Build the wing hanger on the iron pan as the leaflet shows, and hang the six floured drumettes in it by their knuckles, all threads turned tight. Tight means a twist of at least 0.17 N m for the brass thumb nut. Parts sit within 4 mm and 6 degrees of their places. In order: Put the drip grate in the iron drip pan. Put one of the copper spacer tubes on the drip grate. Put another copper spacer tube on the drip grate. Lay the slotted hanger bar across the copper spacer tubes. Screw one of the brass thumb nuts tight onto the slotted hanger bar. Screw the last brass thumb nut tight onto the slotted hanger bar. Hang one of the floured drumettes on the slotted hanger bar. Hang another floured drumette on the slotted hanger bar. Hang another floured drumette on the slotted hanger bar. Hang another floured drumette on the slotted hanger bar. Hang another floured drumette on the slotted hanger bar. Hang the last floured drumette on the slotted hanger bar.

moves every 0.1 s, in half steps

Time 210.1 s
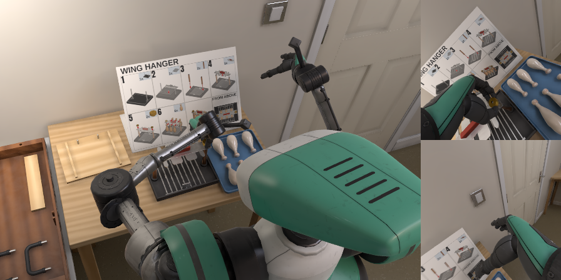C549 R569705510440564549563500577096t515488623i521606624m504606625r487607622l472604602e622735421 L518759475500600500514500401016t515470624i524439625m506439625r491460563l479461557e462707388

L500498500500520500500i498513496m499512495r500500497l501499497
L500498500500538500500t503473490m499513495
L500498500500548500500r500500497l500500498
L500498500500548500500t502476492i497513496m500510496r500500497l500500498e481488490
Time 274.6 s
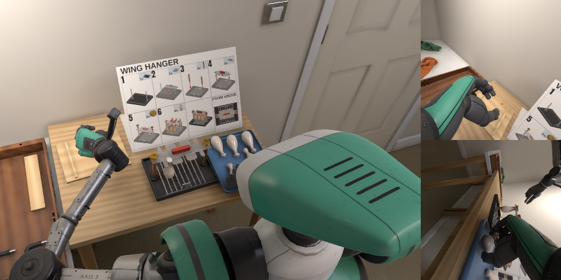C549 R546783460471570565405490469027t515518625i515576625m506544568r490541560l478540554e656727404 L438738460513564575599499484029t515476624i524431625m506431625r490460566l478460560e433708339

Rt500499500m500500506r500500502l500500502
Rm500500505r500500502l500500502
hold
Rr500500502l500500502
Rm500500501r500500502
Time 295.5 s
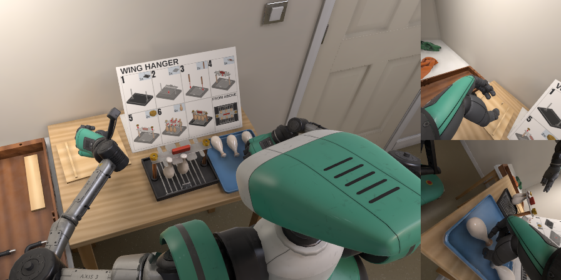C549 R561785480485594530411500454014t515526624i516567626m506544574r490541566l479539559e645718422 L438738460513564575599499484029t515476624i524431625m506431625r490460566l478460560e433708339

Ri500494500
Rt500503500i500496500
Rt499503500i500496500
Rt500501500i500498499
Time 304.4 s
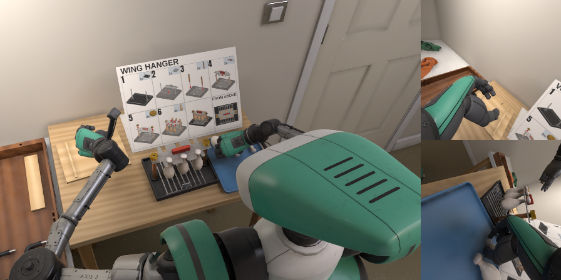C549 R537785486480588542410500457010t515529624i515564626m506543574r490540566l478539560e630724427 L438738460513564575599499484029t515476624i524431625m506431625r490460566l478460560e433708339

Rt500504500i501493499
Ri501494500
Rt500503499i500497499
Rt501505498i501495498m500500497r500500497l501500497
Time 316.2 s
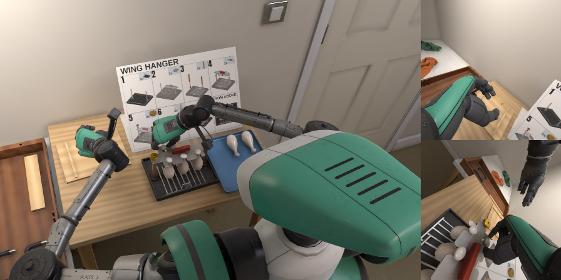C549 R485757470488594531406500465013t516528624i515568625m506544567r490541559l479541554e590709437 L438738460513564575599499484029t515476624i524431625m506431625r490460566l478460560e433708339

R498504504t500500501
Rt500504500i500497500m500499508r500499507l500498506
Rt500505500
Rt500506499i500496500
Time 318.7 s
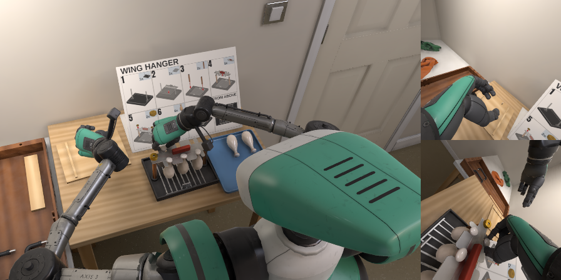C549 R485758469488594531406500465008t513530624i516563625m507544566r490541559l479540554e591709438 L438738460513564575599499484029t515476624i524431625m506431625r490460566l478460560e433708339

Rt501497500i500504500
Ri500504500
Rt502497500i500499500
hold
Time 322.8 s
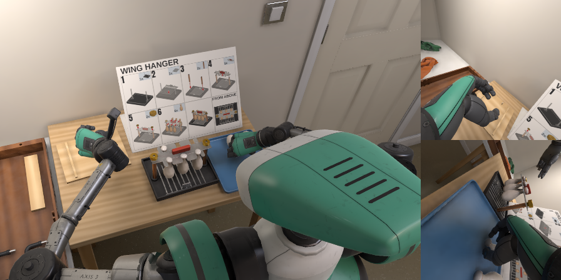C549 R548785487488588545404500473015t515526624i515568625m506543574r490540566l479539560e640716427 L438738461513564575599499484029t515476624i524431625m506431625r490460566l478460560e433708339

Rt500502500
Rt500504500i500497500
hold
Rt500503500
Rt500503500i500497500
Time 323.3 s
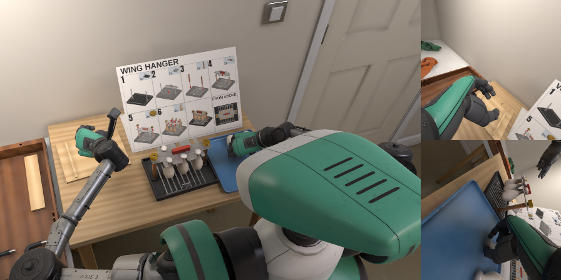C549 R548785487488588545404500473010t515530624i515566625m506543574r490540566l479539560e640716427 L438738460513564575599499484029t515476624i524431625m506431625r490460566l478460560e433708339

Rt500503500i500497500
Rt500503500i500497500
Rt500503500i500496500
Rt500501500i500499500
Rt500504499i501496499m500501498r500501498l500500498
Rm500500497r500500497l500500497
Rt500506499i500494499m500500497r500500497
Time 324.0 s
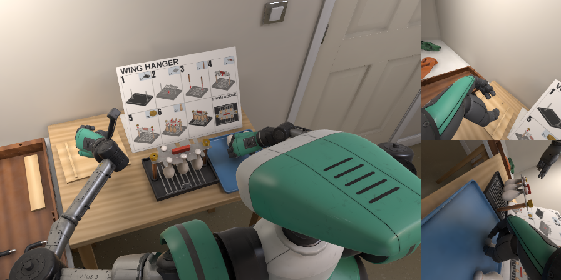C549 R548785487488588545404500473006t515532624i516563625m506544572r490540564l479539558e640716427 L438738460513565575599499484029t515476624i524431625m506431625r490460566l478460560e433708339

Rm500500497r500500497l501500497
Rm500500497r500500497
Rm500500497l500501498
Ri501495498m500500497r500501498
hold
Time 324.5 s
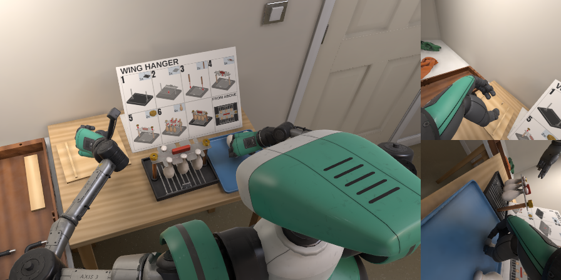C549 R548785487488588545404500473006t515533625i515563625m506544567r490540561l479540555e640716427 L438738460513564575599499484029t515476624i524431625m506431625r490460566l478460560e433708339

Rl500501499
hold
hold
R500478500
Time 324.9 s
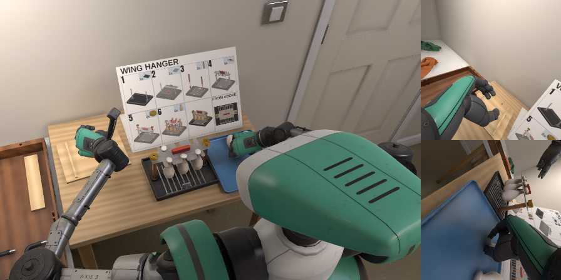C549 R548785487488589545404500473006t515533625i515563625m506544566r490541560l479541554e640716427 L438738460513564575599499484029t515476624i524431625m506431625r490460566l478460560e433708339

R500454500
R499436502
R494432499
R474420502495498497500t501505498i500496499
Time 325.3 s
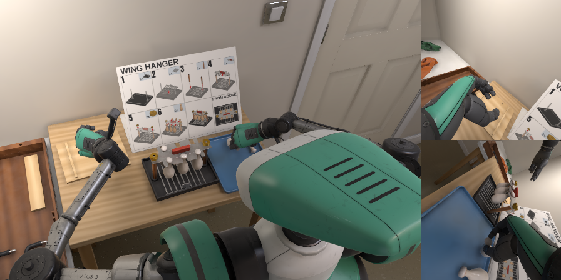C549 R547772487488589545404500473006t515533625i516563625m506544566r490541560l479541554e643712428 L438738460513564575599499484029t515476624i524431625m506431625r490460566l478460560e433708339

R451412503488498496500
R428408507487496495500
R420414509485496494500m500500501
R416432516485496494500e414476542
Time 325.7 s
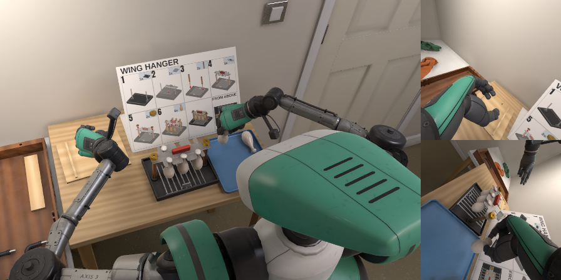C549 R533755488490593536404501471006t516533624i515563625m506544567r490541560l479541554e633708435 L438738461513565575599499484029t515476624i524431625m506431625r490460566l478460560e433708339

R420454523486496497500
R434476521490496497500
R449490518492498498500
R449500515495498497500
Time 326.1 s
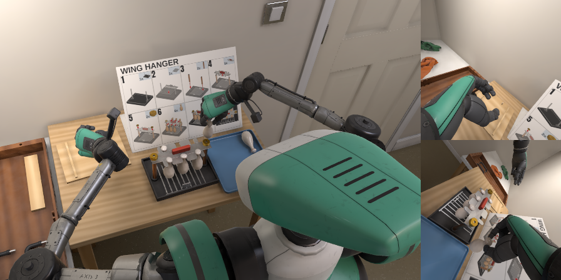C549 R521751492491596528405501469006t516533624i515563625m506543567r490541560l479541554e616705440 L438738461513565575599499484029t515476624i524431625m506431625r490460566l478460560e433708339

R434504512492498498500
R409506501488496496500
R395506489487496495500
R392510469487496495500
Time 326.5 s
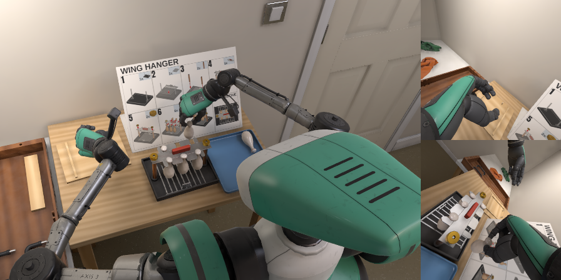C549 R503752491493598519406500466006t516533624i515563625m506543567r490541560l479541554e594704440 L438738461513565575599499484029t515476624i524431625m506431625r490460566l478460560e433708339

R406512459488496496500
R448518454e457500488
R489518458498500499500e515510501
R510514473e535512507
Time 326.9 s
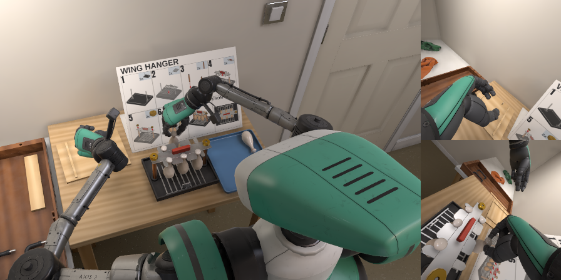C549 R493756482495599515406501465006t516533624i515563625m506543567r490541560l479541554e583703437 L438738460513564575599499484029t515476624i524431625m506431625r490460566l478460560e433708339

R508506489
hold
hold
hold
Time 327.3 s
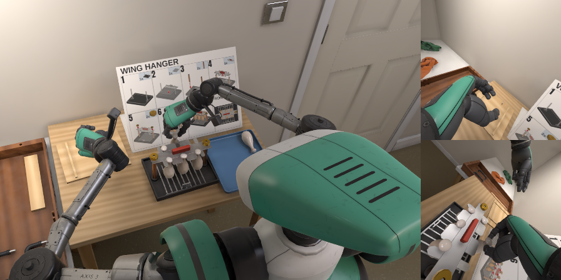C549 R494756481495599515406500465006t516533624i515563625m506543567r490541560l479541554e585704438 L438738461513565575599499484029t515476624i524431625m506431625r490460566l478460560e433708339

Rt500504499
hold
hold
hold
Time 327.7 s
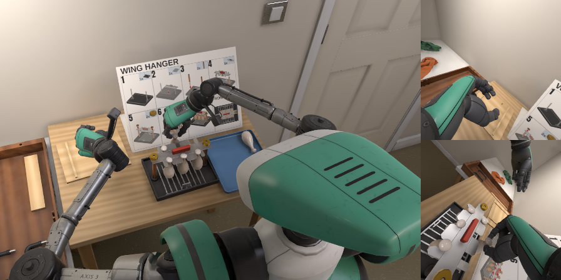C549 R494756481495599515406500465006t516533624i515563625m506543567r490541560l479541554e585704438 L438738461513565575599499484029t515476624i524431625m506431625r490460566l478460560e433708339

R503502490
R509504480
R513504471t499505499i501495499m500501499r499501499
R513500471
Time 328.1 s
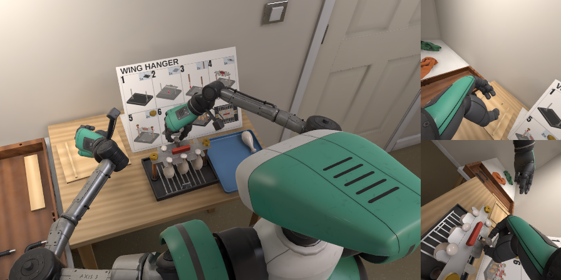C549 R496757477495599515406501465006t515533624i515563625m506544567r490542559l478541554e590706438 L438738461513564575599499484029t515476624i524431625m506431625r490460566l478460560e433708339

R511502476
R508506481t500504499i500496499
Rt500501500i500499500
Rt500499500i500501500
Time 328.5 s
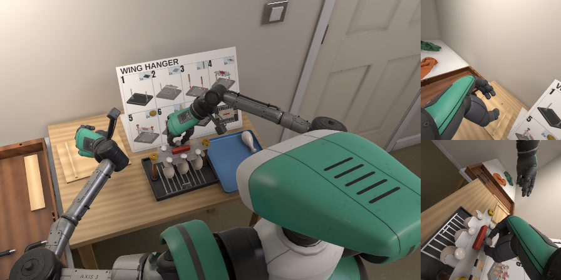C549 R497757474494599515406500465007t514532624i515564625m506544566r490542559l478541554e594707439 L438738460513564575599499484029t515476624i524431625m506431625r490460566l478460560e433708339

Ri500502500
Rt501498500i500502500
Rt501497500i500503500
Rt501496500i500504500
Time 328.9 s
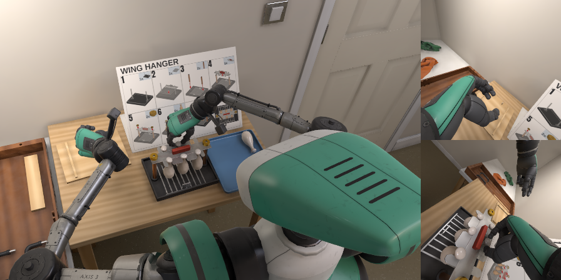C549 R497757474495599515406500465009t514531624i515565625m506544566r490542559l478541554e594707439 L438738460513564575599499484029t515476624i524431625m506431625r490460566l478460560e433708339

Rt501496500i500504500
Ri500504500
Rt501497500
R500502500i500503501
Rt500496501m500499508r500498507l501498506
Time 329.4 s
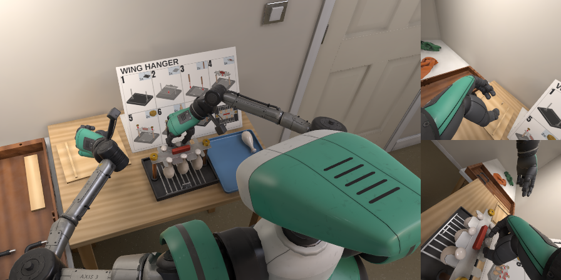C549 R497757474495599515406500465014t515527624i516568625m506544566r490542559l478541554e594707439 L438738460513564575599499484029t515476624i524431625m506431625r490460566l478460560e433708339

Rt500501500i500501500
Rt500505499i500497499m500500504r500499503l500499502
Rm500500497r500501498l500500498
Rm500500497r500500497
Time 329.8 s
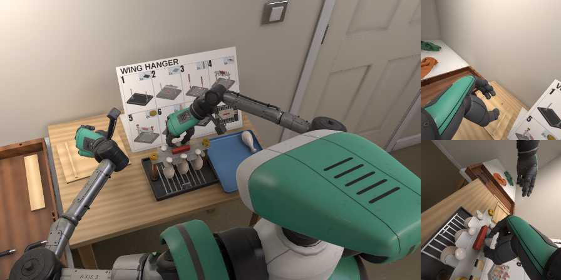C549 R497758474495599515406500465010t515530623i516567624m507543571r490540563l478539557e594707439 L438738460513564575599499484029t515476624i524431625m506431625r490460566l478460560e433708339

R502490501m500500497r500500497l501501497
R502470501m500500497r500500497
R520456506502500501500
R554458513505500503500t500494501i500502501m500501504r500500504l500500503
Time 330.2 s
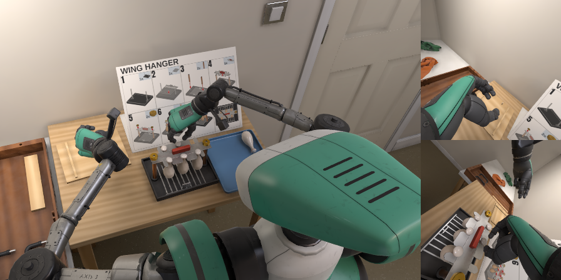C549 R499752475494599516406500465008t515531623i516566624m507543568r490540560l479540555e595705440 L438738461513564575599499484029t515476624i524431625m506431625r490460566l478460560e433708339

R586470521509500505500m500502504r500500505e593488509
R604480526511498506500t500495501m500501504
R608490527513498505500m500500502r500500502l500500502
R608502527513500505500i499500500
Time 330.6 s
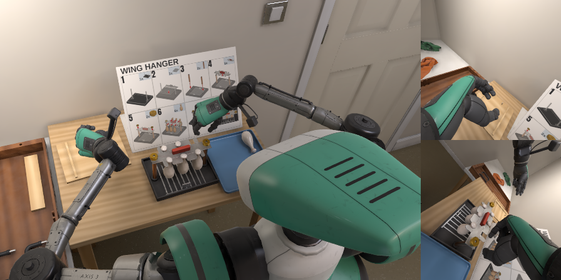C549 R519748480491596525407500464015t515526624i516568625m507544572r490540565l478540559e615704440 L438738461513564575599499484029t515476624i524431625m506431625r490460566l478460560e433708339

R607512526513500505500m500500501r500500501
R604524526512500504500m499500501
R602536525512498504500
R598546525513500505500m500499501e573506466
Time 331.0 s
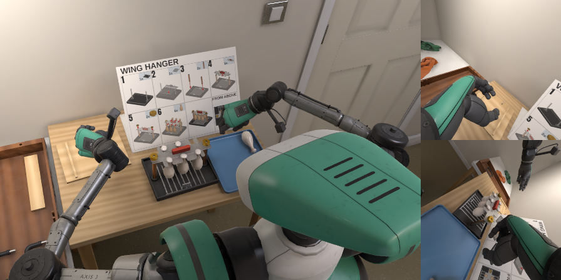C549 R540754486487593533407500464015t515525624i515568625m506544573r490540566l478540559e633706435 L438738460513564575599499484029t515476624i524431625m506431625r490460566l478460560e433708339

R596554524513500505500
R594558523513500505500
R586562521512500504500
R576566518510500503500
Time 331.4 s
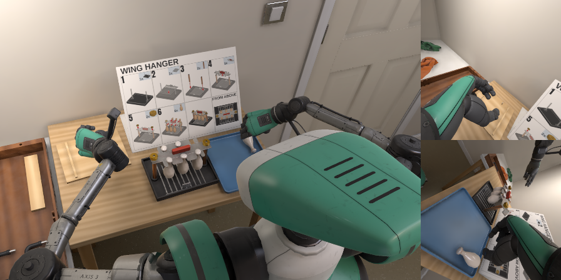C549 R558765491484590541407500464015t515525624i515568625m507543574r490540566l478540559e646708427 L438738460513564575599499484029t515476624i524431625m506431625r490460566l478460560e433708339

R554564513508500502500
R528556506
R510538503502500501500
R500518500
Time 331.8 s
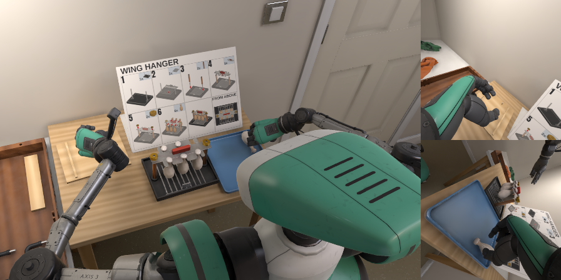C549 R564775493483588544407500464015t515525624i515568625m507543574r490540566l478540559e648712424 L438738461513565575599499484029t515476624i524431625m506431625r490460566l478460560e433708339

hold
hold
hold
hold
R501514498
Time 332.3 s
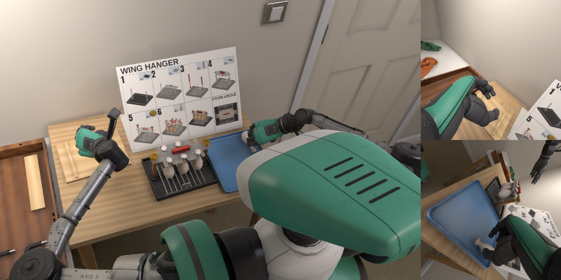C549 R563775492483588544407500464015t515525624i515568625m507543574r490540566l478540559e648712424 L438738460513564575599499484029t515476624i524431625m506431625r490460566l478460560e433708339

R501528498500498500500
R501538498
R500538500e490510501
R500530500
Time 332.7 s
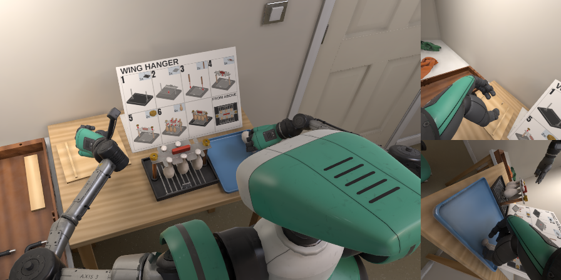C549 R564783492483588543407500463015t515525624i515568625m507543574r490540566l478540559e646714424 L438738461513565575599499484029t515476624i524431625m506431625r490460566l478460560e433708339

R500520500
R501510498
hold
hold
Rt500502500i500498500
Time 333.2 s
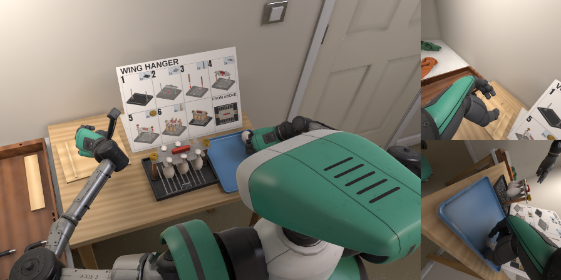C549 R564785492483588544407500463015t515525624i515568625m507543574r490540566l478540559e645715424 L438738460513564575599499484029t515476624i524431625m506431625r490460566l478460560e433708339

Rt500504500i500496500
Rt500504500
Rt500504500i500496500
Rt500504500i501496500
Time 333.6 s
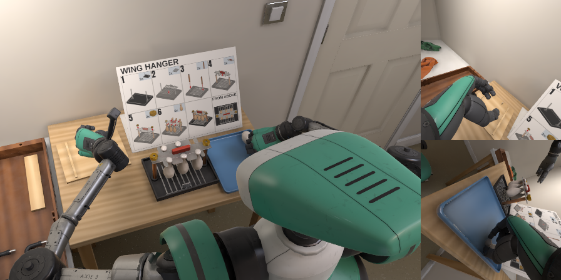C549 R564785492483588544407500463008t515530624i515564625m507543574r490540566l478540559e646715424 L438738460513565575599499484029t515476624i524431625m506431625r490460566l478460560e433708339

Ri501496500
Rt500499500i500499500
Rt500504499i500495499m500500499r500500499l501500499
Ri500495498m500500497r500500497l501500497
Rt501507498i501494498
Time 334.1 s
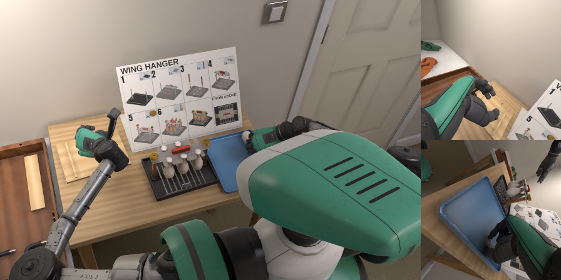C549 R564785492483588544407500463007t515530624i515562625m507543573r490540565l479540558e646715424 L438738460513564575599499484029t515476624i524431625m506431625r490460566l478460560e433708339

Ri501495499m500500497r500500497
Rm500500497r500500497l500500498
Rm500500497l500500498
Rt500505499m500500497r500501498
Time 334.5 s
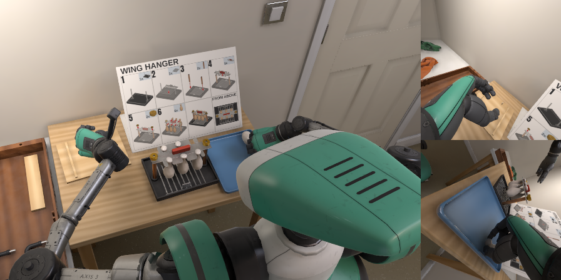C549 R564785492483588544407500463006t515532624i516562626m507543569r490540561l479540555e646715424 L438738460513564575599499484029t515476624i524431625m506431625r490460566l478460560e433708339

Rr500501498l500501498
hold
hold
R500478500
R499456502
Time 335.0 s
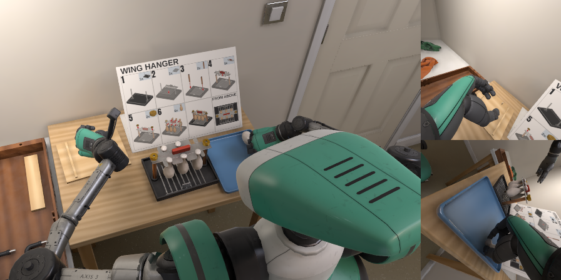C549 R564784492483588543407500463006t515531624i516562626m507543567r490541559l478541553e646715424 L438738461513565575599499484029t515476624i524431625m506431625r490460566l478460560e433708339

R497436501
R489432499498500499500
R463430494495500497500r500501500l500500501
R431430490488500496500
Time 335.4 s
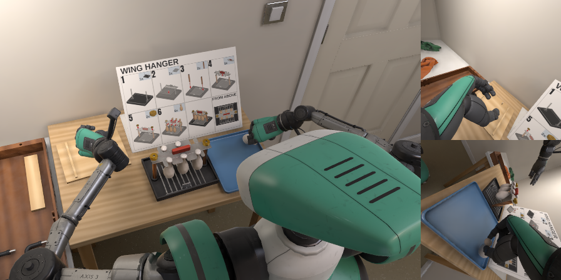C549 R561771492483589543407500463006t515531624i516562626m507543567r490541559l478541553e647710425 L438738460513564575599499484029t515476624i524431625m506431625r490460566l478460560e433708339

R407430486487500495500t501505499e448482542
R400432487485500494500
R398434491485502494500
R396442494485502494500
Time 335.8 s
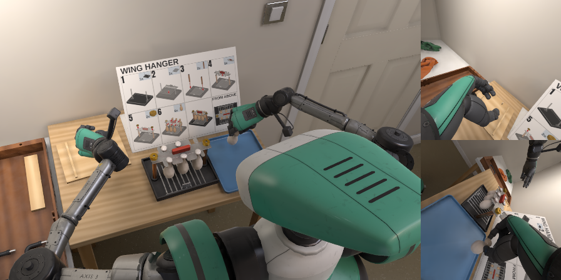C549 R542758489487593533407500464006t516531624i516562626m507543567r490542559l478541554e635707434 L438738461513565575599499484029t515476624i524431625m506431625r490460566l478460560e433708339

R401456503485500494500
R410470511487500495500
R431484515490500497500
R448494517495500497500
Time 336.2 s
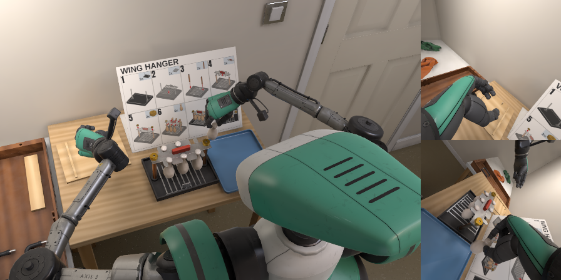C549 R524751490491597524407500464006t516531624i516562626m507543567r490542559l478541554e616705440 L438738461513565575599499484029t515476624i524431625m506431625r490460566l478460560e433708339

R447502519495500497500
R434504517493502496500
R418510497488502496500e399486498
R415518477488500496500e409490492
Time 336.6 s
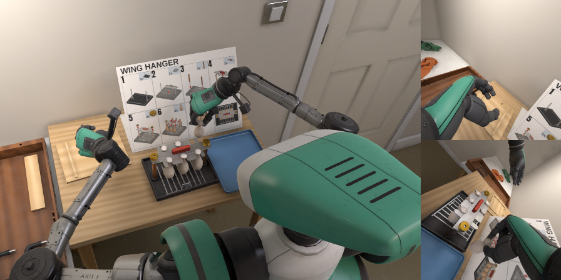C549 R511752492493598518406500465006t516531624i516562626m507543567r490542559l478541554e598703440 L438738461513565575599499484029t515476624i524431625m506431625r490460566l478460560e433708339

R447522463
R487522461498500499500
R509512475
R508504489
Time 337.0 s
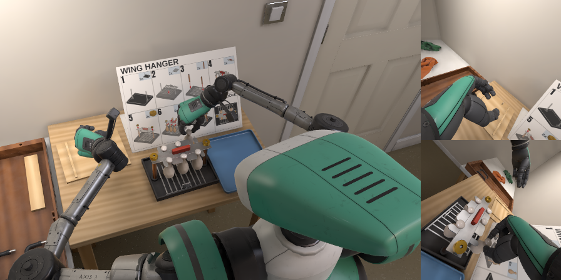C549 R505756486495599515407500464006t516531624i516562626m507543567r490542559l478541554e595705440 L438738460513564575599499484029t515476624i524431625m506431625r490460566l478460560e433708339

hold
hold
hold
hold
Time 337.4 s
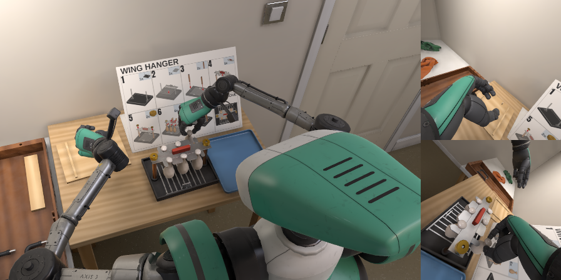C549 R505756485494599515407500464006t516531624i516562626m507543567r490542559l478541554e595705440 L438738461513565575599499484029t515476624i524431625m506431625r490460566l478460560e433708339

hold
hold
R500500500
R499500497
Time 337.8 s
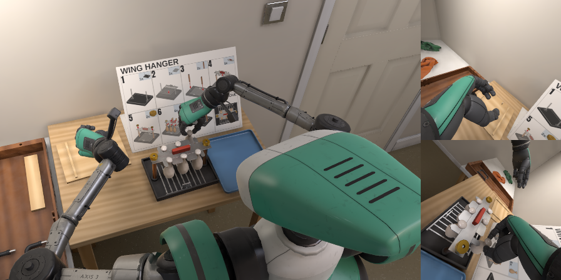C549 R505756485494599515407500464006t516531624i516562626m507543567r490542559l478541554e595705440 L438738461513565575599499484029t515476624i524431625m506431625r490460566l478460560e433708339

R501502489
R506504480m500501499
R510504473l501500499
R511502472
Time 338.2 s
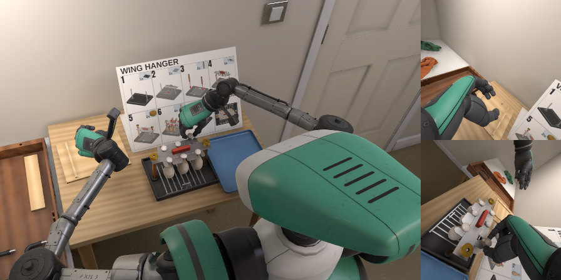C549 R506757482494599515407500464007t516531624i516562626m507544566r490542559l478541554e599706440 L438738461513564575599499484029t515476624i524431625m506431625r490460566l478460560e433708339

R509502475
R508506481t500504499i500496499
Rt500501500i500499500
R502506496498500499500t500499500i500501500
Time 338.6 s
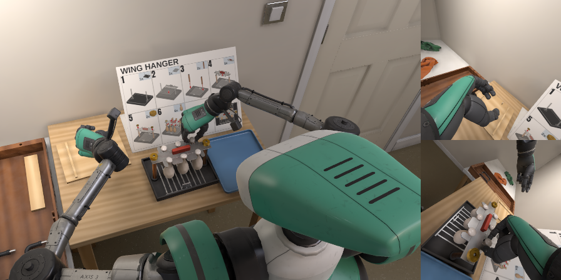C549 R507757479494599515407500464007t515531624i515562626m507544566r490542559l479541553e603707440 L438738460513564575599499484029t515476624i524431625m506431625r490460566l478460560e433708339

Rt500499500i500502500
Rt500498500i500503500
Rt501497500i500504500
Rt501495500i500505500
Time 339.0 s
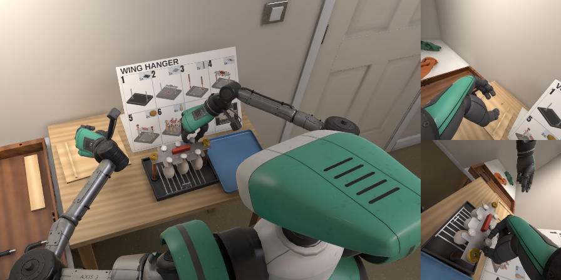C549 R507757478494599515407500465009t515530624i515563625m507544566r490542559l479541553e602707440 L438738460513564575599499484029t515476624i524431625m506431625r490460566l478460560e433708339

Rt501494500i500506500
Rt501496500i500506501
Rt499500500i500506501
Rt500502500i500506501
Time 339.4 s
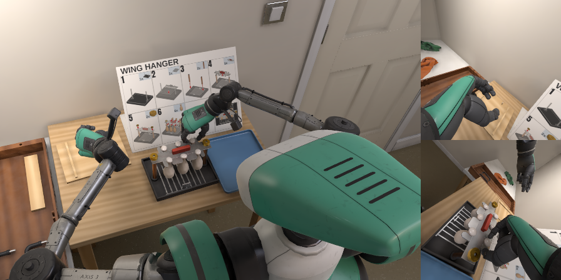C549 R508757479494599515406500465015t516525624i516565625m507544566r490542559l479541553e603707440 L438738460513564575599499484029t515476624i524431625m506431625r490460566l478460560e433708339

Ri499506501
Rt500501500
R500504500
Ri499505502
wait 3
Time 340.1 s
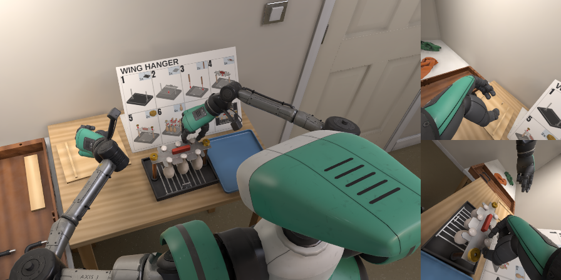C549 R508757478494599515407500464015t516526624i515568626m507544566r490542559l479541553e603707440 L438738460513564575599499484029t515476624i524431625m506431625r490460566l478460560e433708339

R499486502
R499464502
R499432502i501501499m500500502r500500501l500500502
R500412500i501497499m500501503r500498503l500498503e503458511
